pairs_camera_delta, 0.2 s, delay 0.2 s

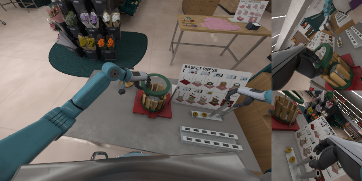R 541 63 557, -2 58 82, -35 -77 53, 31, tips 15 24 125, 24 70 126, 6 70 126. L 48 -23 573, 27 49 83, -89 46 1, 18, tips 15 -30 124, 24 -63 125, 7 -63 126. Base. Head -3 53. Camera 695, 0 -60 -80

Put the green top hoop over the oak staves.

R: position x=+0 y=+0 z=+0 grip=+1 thumb thumb_x=+0 thumb_y=+0 thumb_z=+0 index index_x=+0 index_y=+0 index_z=+0 middle middle_x=+0 middle_y=+0 middle_z=+0 | L: position x=+10 y=+37 z=+46 rotation rx=+0.5 ry=+0.8 rz=+0.5 grip=-15 thumb thumb_x=+1 thumb_y=-16 thumb_z=-4 index index_x=-1 index_y=+9 index_z=-3 middle middle_x=-1 middle_y=+9 middle_z=-4 | base forward=+0 left=+0 turn_left=+0.0
